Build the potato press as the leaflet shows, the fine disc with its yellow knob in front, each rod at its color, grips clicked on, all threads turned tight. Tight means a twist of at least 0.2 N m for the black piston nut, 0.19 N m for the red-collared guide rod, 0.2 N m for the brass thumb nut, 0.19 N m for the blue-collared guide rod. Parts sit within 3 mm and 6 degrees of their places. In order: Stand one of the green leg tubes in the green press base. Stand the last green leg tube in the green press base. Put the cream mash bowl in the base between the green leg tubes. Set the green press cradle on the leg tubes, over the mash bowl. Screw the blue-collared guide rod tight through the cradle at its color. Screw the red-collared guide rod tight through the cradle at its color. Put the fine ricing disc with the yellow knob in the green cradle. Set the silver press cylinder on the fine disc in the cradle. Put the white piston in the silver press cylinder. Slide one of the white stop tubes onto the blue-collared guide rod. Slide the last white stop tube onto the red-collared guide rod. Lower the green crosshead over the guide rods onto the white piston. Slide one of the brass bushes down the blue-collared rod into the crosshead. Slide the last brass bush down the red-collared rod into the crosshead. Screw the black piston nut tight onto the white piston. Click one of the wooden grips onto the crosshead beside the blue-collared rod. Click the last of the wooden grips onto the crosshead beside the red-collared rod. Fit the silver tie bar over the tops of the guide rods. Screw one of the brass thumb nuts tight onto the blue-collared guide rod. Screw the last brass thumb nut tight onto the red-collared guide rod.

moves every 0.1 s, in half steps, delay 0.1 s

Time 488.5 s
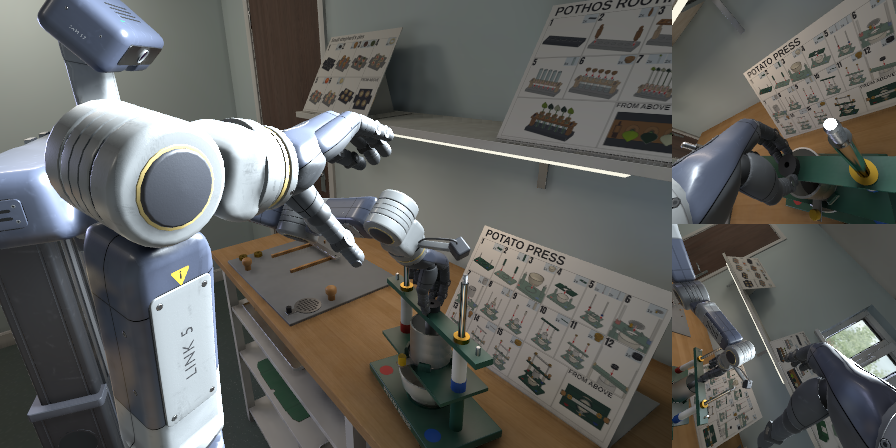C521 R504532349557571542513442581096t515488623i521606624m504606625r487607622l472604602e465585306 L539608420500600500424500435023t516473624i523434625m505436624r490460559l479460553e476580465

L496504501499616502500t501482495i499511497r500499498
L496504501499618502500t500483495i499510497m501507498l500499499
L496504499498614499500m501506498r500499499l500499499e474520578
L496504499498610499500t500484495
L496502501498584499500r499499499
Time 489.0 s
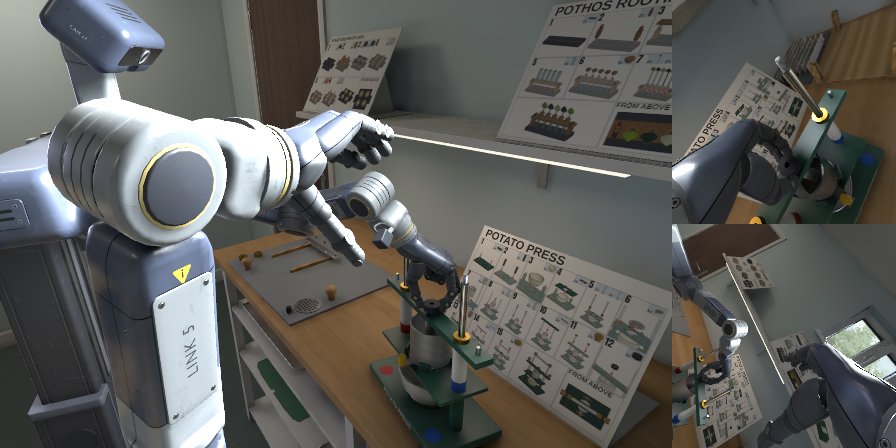C521 R504532349557571542513442581096t515488623i521606624m504606625r487607622l472604602e465585306 L539608420500600501407499536024t515473624i524434625m506435625r490458557l478459551e471585488

L496502501498540499500t500482495m500507497r499499499
Lt501479494i499511497m499508497
Lt501477493i498512496m499509496r500499499
hold
L496500501500478500500t500488497i499506498m500505498
L496498501499436502500t501500500i501500500m501500500r500501500
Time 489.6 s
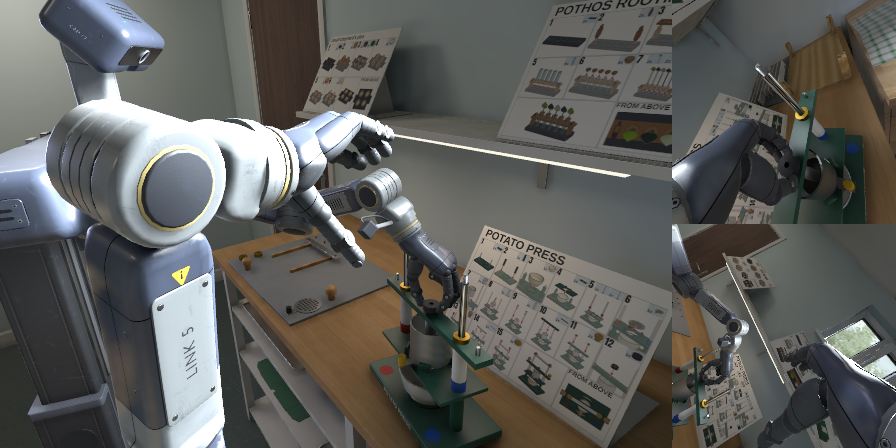C521 R504532349557571542513442581096t515488623i521606624m504606625r487607622l472604602e465585306 L539608420500600501413500549023t515473624i523434625m505435624r490457556l478459551e470585490

L496498501500406500500t501502500i500498500m501499500e518488458
L496498499500392500500t501503500i500497500m500498500
L496498499500386500500t501500500i500499500m500500499
L496498499503384499500t500501500i500499500m500499500e523466398
L496496501503386499500
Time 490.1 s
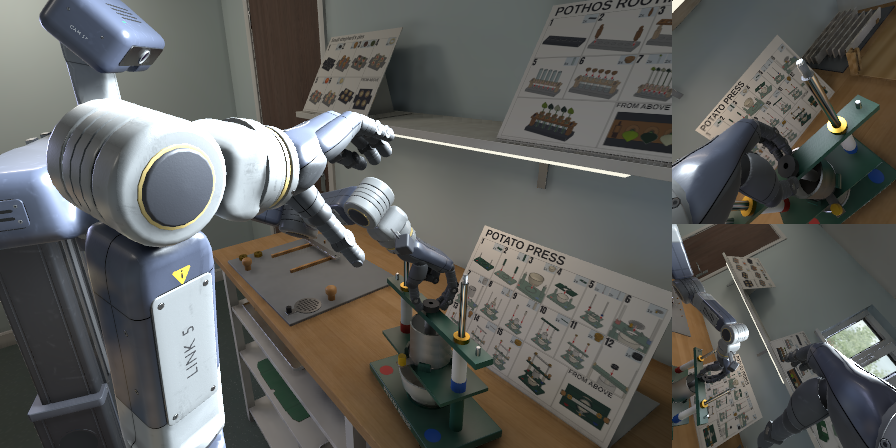C521 R504533349557571542513442581096t515488623i521606624m504606625r487607622l472604602e465585306 L539608420499600499409499459029t515476624i524432625m506432624r490458556l478459551e475580471

L496496501503396499500
L496498501502406501500t500499500m500499501r500500502l500501502
L493498502500434500500t500495500i500504500r500502510l501502509
L493498502500472500500
Lt500500501i499500500m500501500
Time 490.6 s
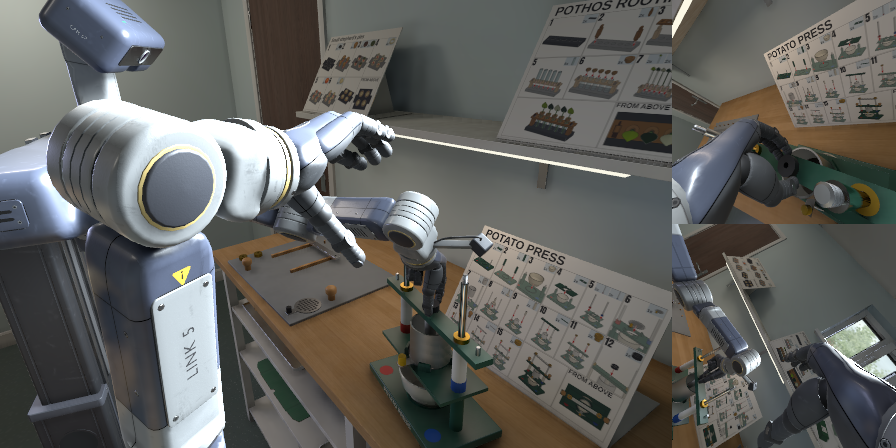C521 R504533349557571542513442581096t515488623i521606624m504606625r487607622l472604602e465585306 L538608420500600500467500406027t515474624i524432625m506431625r490460562l479461556e476572450

Lt501489497i499505498m500506497r500499501l500500501
Lt503475491i498512496m499513495r500500497l500500497
Lt504466485i498517494m499516493
L497500501t503473489i498515495m500512495r500500497
L497502501t502479493i498513497m500510497r500500497l501499498
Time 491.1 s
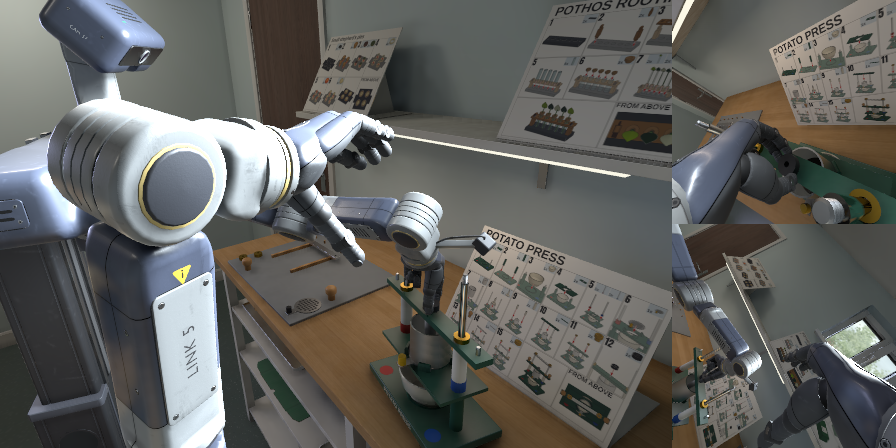C521 R504532349557571542513442581096t515488623i521606624m504606625r487607622l472604602e465585306 L538608420499600500467500406022t515470623i524433625m506434624r490460563l479461557e476572449

L497504503500522500500l501499498
L499504504500556500500t502480494i498512497m500509498r500500497l501499498e505530563
L499504504500578500500m500509497r500499497l500500498
L497504503499594502500i499512497l500500498
L497504503499610502500t501481494i499511497m500507497r500499498l500500498
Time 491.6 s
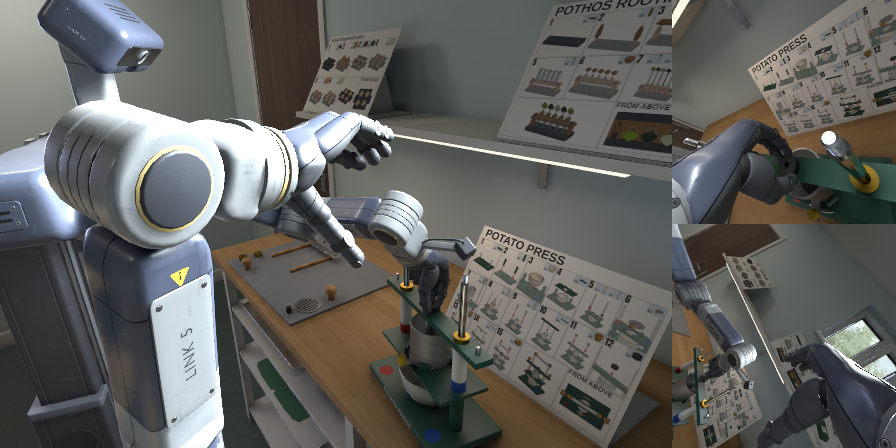C521 R504532349557571542513442581096t515488623i521606624m504606625r487607622l472604602e465585306 L539608420500600501430501429022t515471624i523433625m506435624r490460559l479460554e476579466

L496504501497616501500t501482495i499510498m500507498r500499498l500499498e480532605
L496504501499618502500t501483495m500506498
L496504501500614500500r499499499
L496504499498608499500t501485495i499508497m500505498l500499499e479512558
L496502499498554499500t500493498i499504499m500503499r500499500
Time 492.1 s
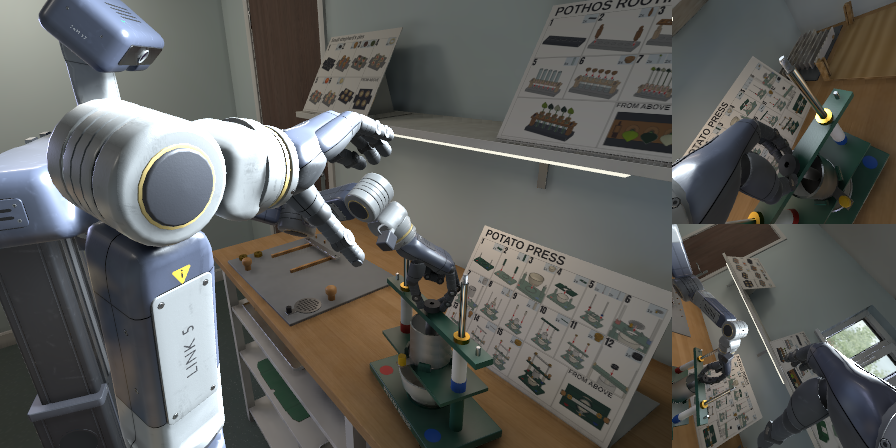C521 R504532349557571542513442581096t515488623i521606624m504606625r487607622l472604602e465585306 L539608421500600501404500528022t515471624i524433625m506435624r490458557l478459552e470585489

L496500501498468499500t501500500i500499500m500500501r501500500l500501500
L494498500499414502500t500501500i500498500m500498500l500501501
L494498498500392500500t501502500i500497500m500497500e524482432
L496498499501384498500t501501500i500499500m500499499
L497496501501382498500t501502500i500498500m500498500
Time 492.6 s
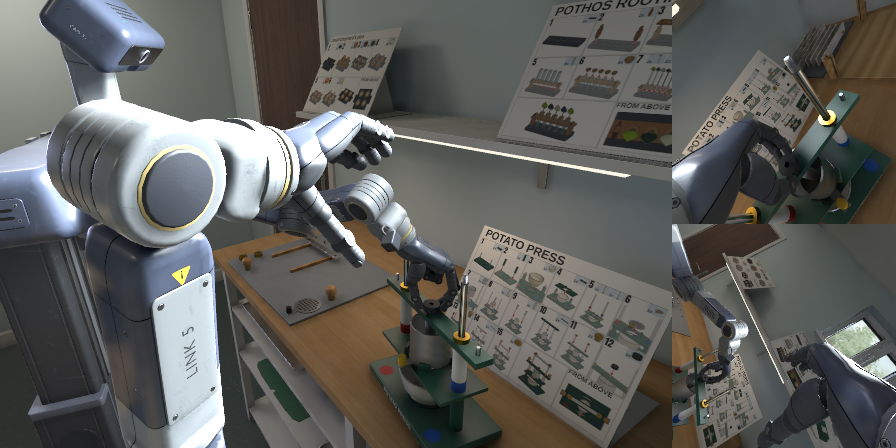C521 R504533349557571542513442581096t515488623i521606624m504606625r487607622l472604602e465585306 L539608420499600500402499479028t515475624i524431625m506432625r491458557l478459552e474582476

L497496501500386500500i500499500e515460391
L496498501502398501500
L495496503503408499500t500499500i500501500m500500501r499501506l501502505
L493498502503436499500t500496500i500504500m500504501r499502510l501502508
Li500504500
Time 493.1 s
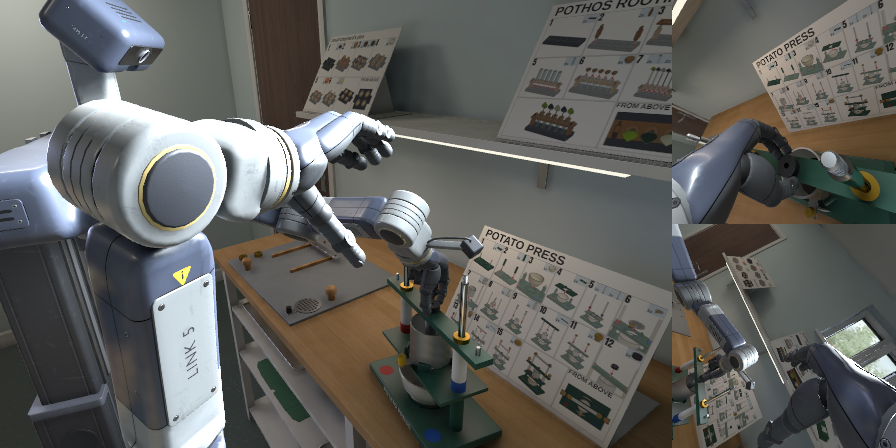C521 R504533349557571542513442581096t515488623i521606624m504606625r487607622l472604602e465585306 L539608420499600500457499410031t515476624i524430625m506431625r491459558l478460553e476574453

L497498503500496500500t500497500i500504500r500500504
L497498503t501491498i499504499m500505498r500499500l500499500
Lt502476492i498511497m500511495r500500497l500500497
Lt504466486i498515495m500515493r500500497l501500497
L496500501t503470488m500514494r500500497l501500497
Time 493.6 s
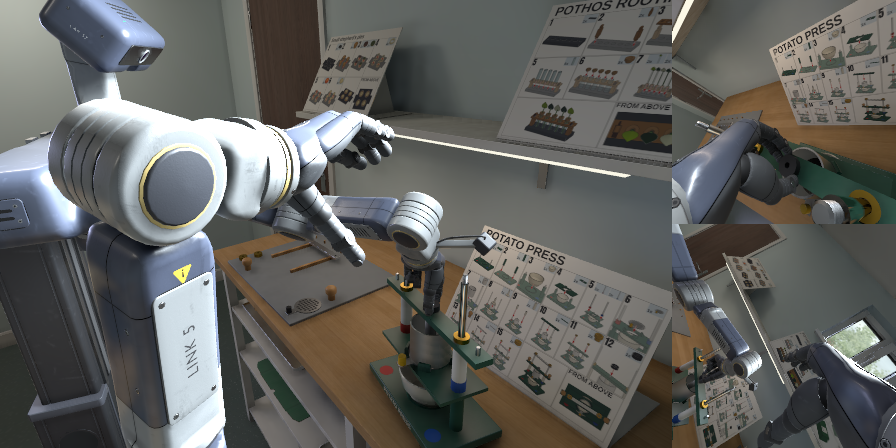C521 R504532349557571542513442581096t515488623i521606624m504606625r487607622l472604602e465585306 L538608420499600500467500406023t515472624i524433625m506434625r490460564l478461558e476572449

L497502501t503471489i498516495r500500497l501499497
L499504504500526500500t502473490i497515495r500500497
L499504504500560500500t502476491i498513496m500512495r500500497l500500498
L497502503500580500500t501480494i498510497m500510496r500499497l500500498e502538585
L497504503497596501500t501482495i498509498m500509497l500500498
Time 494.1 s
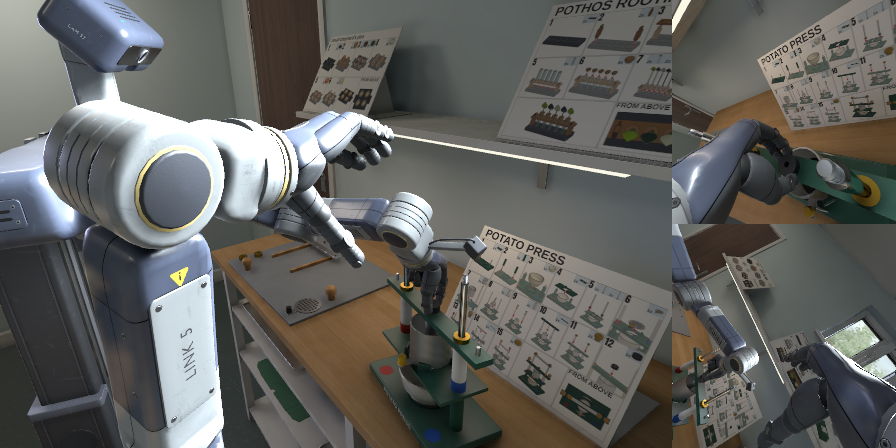C521 R504532349557571542513442580096t515488623i521606624m504606625r487607622l472604602e465585306 L539608420500600501441500419023t516471624i524433625m506435625r490460560l479460554e476578461

L497504503499610502500t501484495m500508497r500499498l500499498e489534606
L496504501500616500500t501485496i499508498r500499498
L496504501499616502500i499508498m500507498l500499499
L496504501499612502500t501481495i499510498m500509497r500499499l500499499e476518574
L496504501498606499500t501480494i498510497
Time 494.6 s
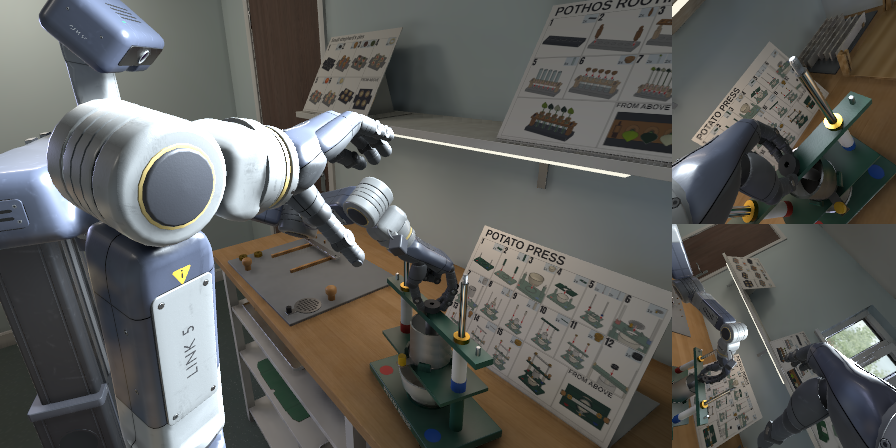C521 R504532349557571542513442581096t515488623i521606624m504606625r487607622l472604602e465585306 L539608421499600501400499510023t516472624i524433625m506434625r490458557l478459552e471585486

L496500501498550499500t500491498i499505499m500505499
L496498501498466499500t500501500i500500499m500501500l500501501
L496498499500412500500t500502500i500498500m500499500r500501500e518486458
L497498497500392500500t501503500i500497500m500497500
L496496499500384500500t501500499i500499500m500499499
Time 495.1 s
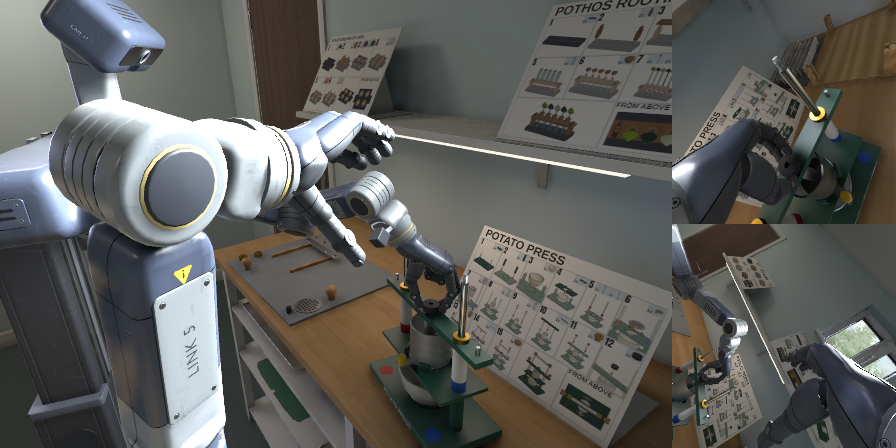C521 R504533349557571542513442581096t515488623i521606624m504606625r487607622l472604602e465585306 L539608421499600501400499500027t515474624i524431625m506433625r490458557l478459552e473583481

L497496501501382498500t501501500i500499500m500498500e521468397
L497498501501386498500m500499500
L496498501503398499500t500501500
L496498501502408501500t499499500i499501500m500501500r500501505l501501504
L493496502500436500500t499496500i499504500m500504500r500501509l501502508
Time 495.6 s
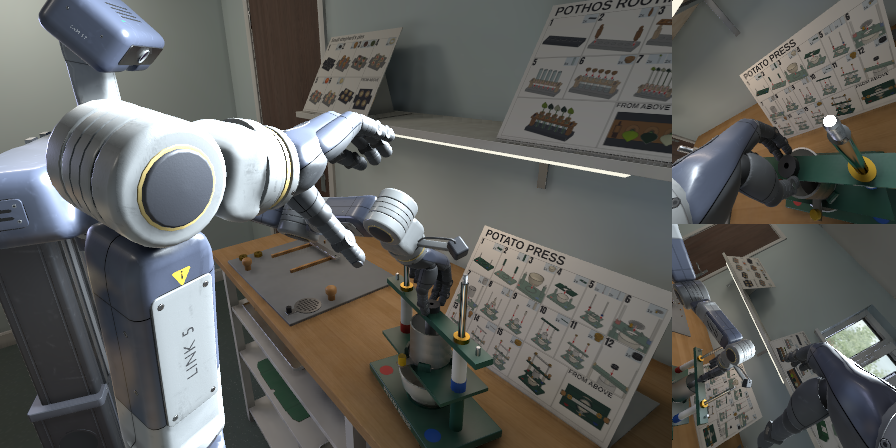C521 R504533349557571542513442581096t515488623i521606624m504606625r487607622l472604602e465585306 L539608420499600500449500414030t516476624i524430625m506431625r490459557l478459552e476574453

Ll501501507
L497498503501496498500t500499500i500504500
Lt501490498i500504499m500505498l500499500
Lt502475492i499510497m500511495r500500498l500500498
L496500501t504465486i498515495m500515493r500500497
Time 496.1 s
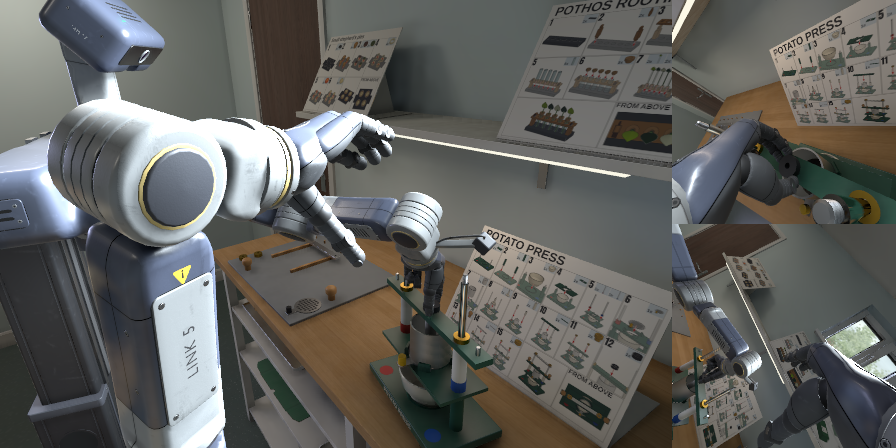C521 R504532349557571542513442581096t515488623i521606624m504606625r487607622l472604602e465585306 L539608420500600500467500405025t515474624i524433625m506434625r490460566l479461559e476572450

L496502501t503469488i498514496l501500497
L497504501i498515496m499516494r500500497
L497504501499526502500t502473490i498514496m499515494r500500497l501499498
L497504503499560502500t502476491i498512496m499513495l500500498e506530565
L496504505500580500500t501481494i498509497m500510496r500500497l500500498
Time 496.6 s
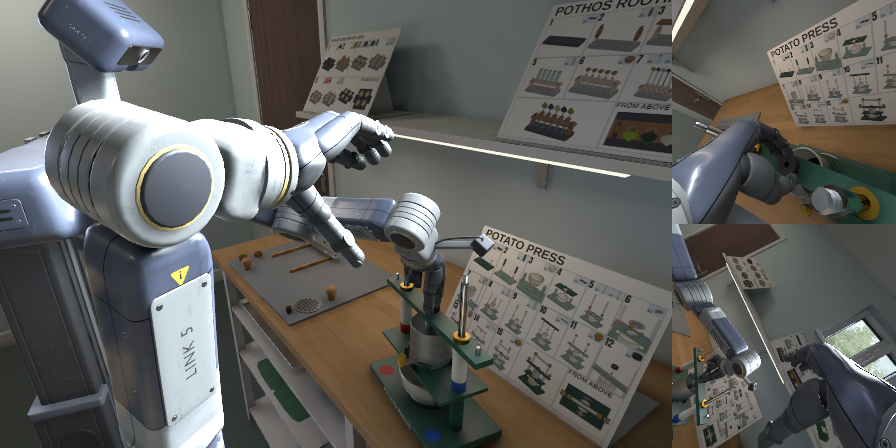C521 R504533349557571542513442581096t515488623i521606624m504606625r487607622l472604602e465585306 L539608420500600500454500411023t516472624i524434625m506434625r491460561l479460555e476575456

L497504503500596500500t501484495i498507498m500508497l500500498
L497504503499610502500t500485496r500499497l500499498e487534603
L497504503499616502500t500485496i499507498l500499498
L497504501499616502500t500482495i499508498m500509497
L496504501500612500500t501479494i499509498m500510497r499499499l500499499e477518577
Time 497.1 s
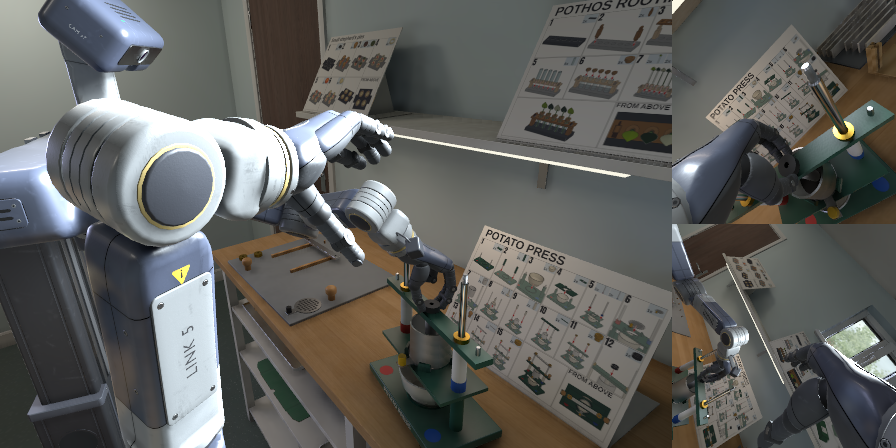C521 R504532349557571542513442581096t515488623i521606624m504606625r487607622l472604602e465585306 L539608420499600501401499488024t516473624i523434625m506434625r491459557l479459552e473584482

L496504501498606499500t501476492i499511497m500511496l500499499
L497502501498576499500r499499499
L497502501498534499500t500478493r500498499
Lt500479493i498510497
hold
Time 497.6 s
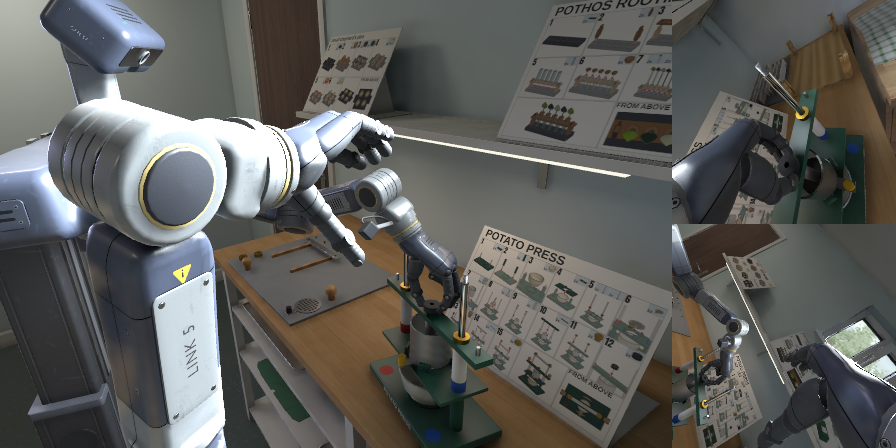C521 R504532349557571542513442581096t515488623i521606624m504606625r487607622l472604602e465585306 L539608420500600501414500551023t516472624i524434625m506434625r490458556l478458551e470585490

Lt500482495i498508498m500510497
L496502501499474502500t500491498i500504499m500505499
L496500501499432502500t501500500i501500500m499500500
L496498501500404500500t501501500i500498500m500499500e517488455
L496500501501392498500t501502500i500497500m500497500
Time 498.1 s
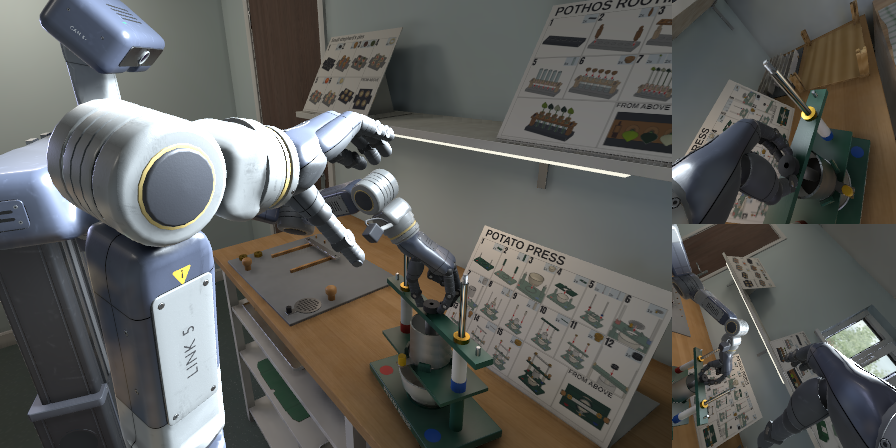C521 R504532349557571542513442581096t515488623i521606624m504606625r487607622l472604602e465585306 L539608420499600500402499520026t515474624i525433625m505433626r490457556l478458551e472584485

L497498501501386498500t501500500i500499500m501500500
L497498501502382501500t500502500i500498500m500499500e524466394
L496496501502386501500i500499500
L496496501503396499500i499500500
L496498501503406499500t500498500m500502500r500502505l500502505
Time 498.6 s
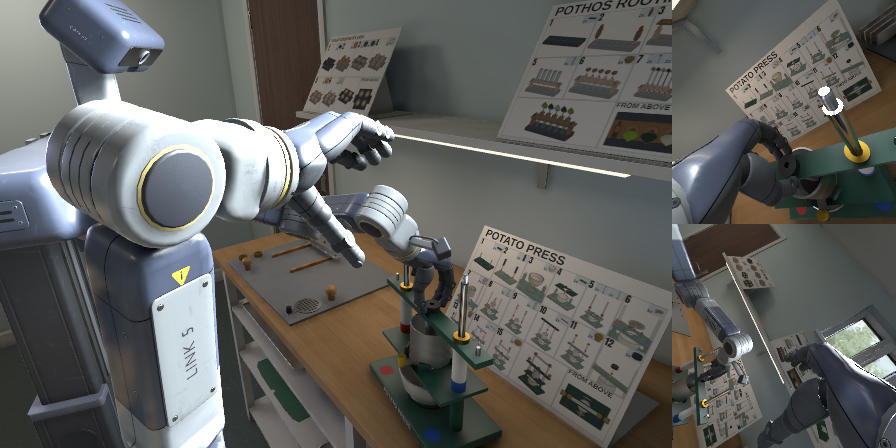C521 R504533349557571542513442581096t515488623i521606624m504606625r487607622l472604602e465585306 L539608420499600499435499424030t515476624i524430625m506431626r490457556l478458551e476576459

L493498502503438499500t500495500i500504500m501504499r500503510l501503509
L493498502501476498500
Lt500498500i500501500
L497498503500500500500t501484495i499507498m499508497r500499500l500499499
Lt503471489i498513496m499513495r500500497l501500497
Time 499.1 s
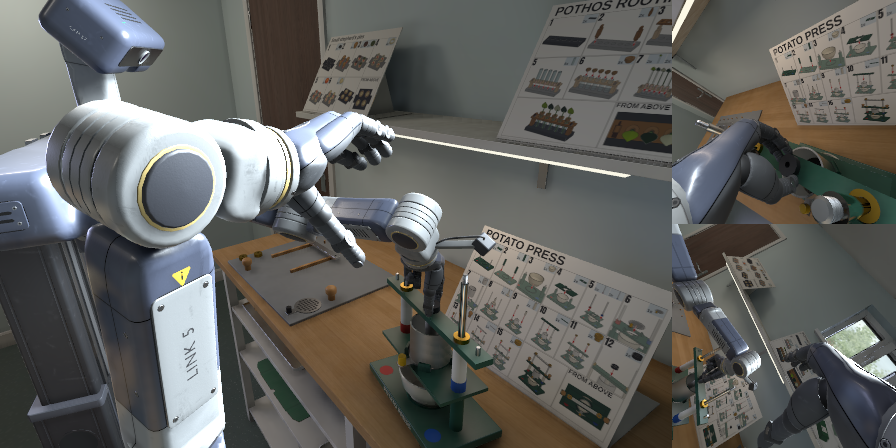C521 R504532349557571542513442581096t515488623i521606624m504606625r487607622l472604602e465585306 L538608420500600500467500406025t515473625i524432625m507434625r490460566l479461560e476572450

Lt503470488i498514495m499513494l501500497
L497500501t503473490i498515496m500513495r500500497l501500497
L497502503500502500500t503475491i498514496r500500497
L497504503500526500500t503477492i498513497m500511496l500500498
L499504502500558500500t503480493i498510497m499510497r500500497l500500498e504528564
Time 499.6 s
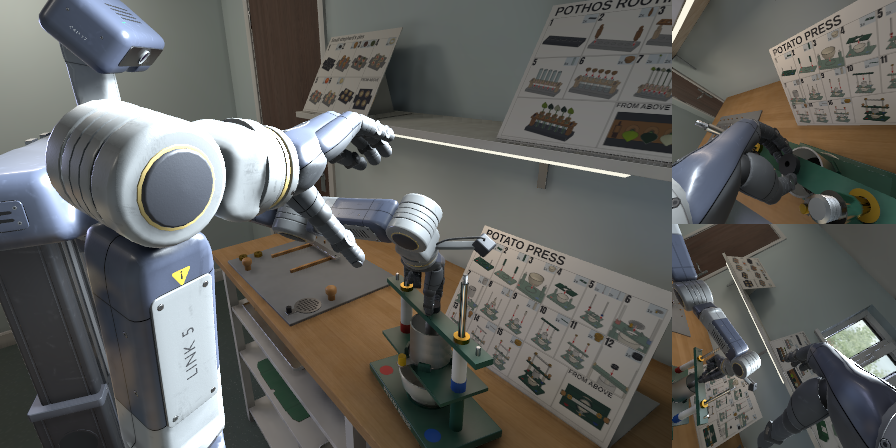C521 R504532349557571542513442581096t515488623i521606624m504606625r487607622l472604602e465585306 L538608420500600500464500407021t515471624i524433625m507436624r490460561l479461555e476574452

L499502504500580500500t502484495i498508498m499507498l500500498
L497504503499596502500t501487496i499507498m500506498r500499497l500499498
L497504501499610502500t500488497i499506499m500505499l500499498
L496504499499616502500t500489497e481528603
L494504498499618502500t500486496i499508498m500505498r499499499l500499499
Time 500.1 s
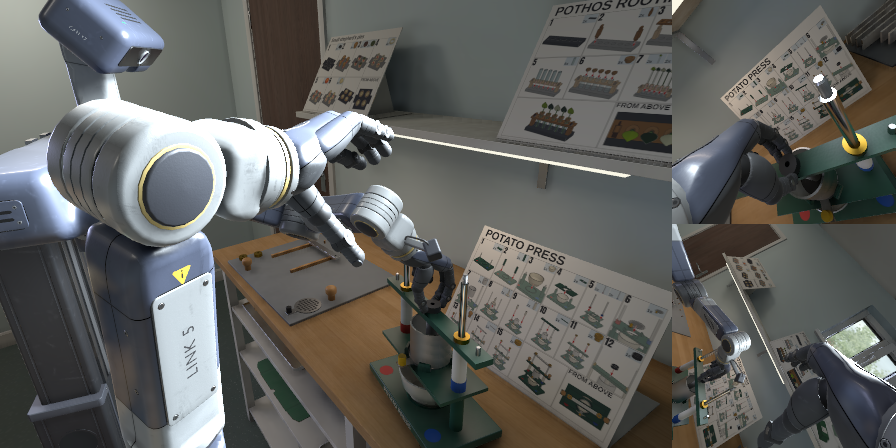C521 R504532349557571542513442581096t515488623i521606624m504606625r487607622l472604602e465585306 L539608421500600501406500467023t516472624i523433625m506436625r490459557l479460552e474582478

L494504498497612501500t500485496m500506498
L496502499497606501500t500486496
L496500499498548499500t500493498i500504499m500503499
L496498501498462499500t501500500i500499500m500500501r501500500
L494498498500410500500t501501500i500498500m500498500
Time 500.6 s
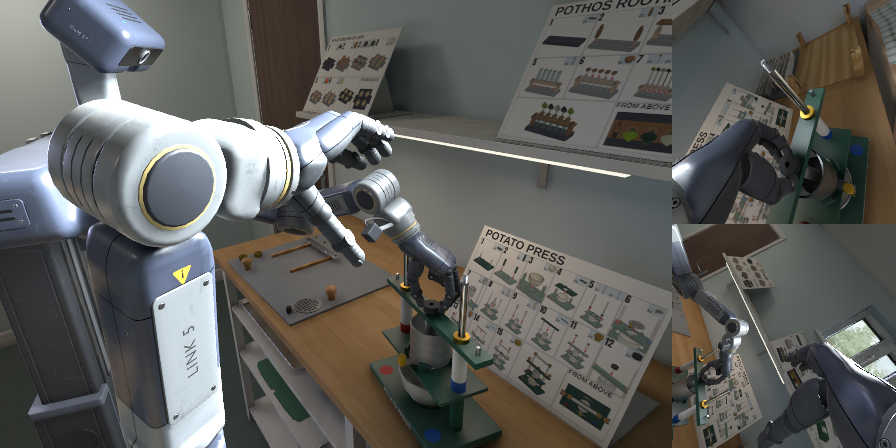C521 R504533349557571542513442581096t515488623i521606624m504606625r487607622l472604602e465585306 L539608421500600501407499536023t515472624i524433625m506436625r490458557l478459552e471585487

L494498498500390500500t501502500i499496500m500497500
L496498499500384500500t501500500i500499500m500499499
L497496501501382498500t501502500i500498500m500499500
L497496501503388499500i500500501m500499500l500501500e514458393
L496498501502400501500i499500500
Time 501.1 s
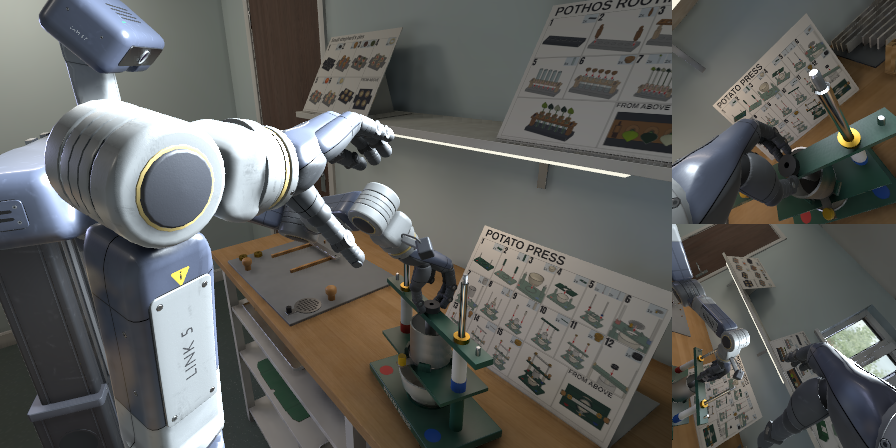C521 R504533349557571542513442581096t515488623i521606624m504606625r487607622l472604602e465585306 L539608420499600500422499437029t516475624i524430625m506433625r491458557l478459552e476579463

L496496501502410501500t499498500i500502500m501502500r499501507l500502506
L493498502503440499500t499496500i500506499m500503500r499501509l501501508
L493498502501478498500t499496500i501505500m500503500
Lt500497499i500501499m500502499
Lt502481494i499508497m500509496r500500499l500500499
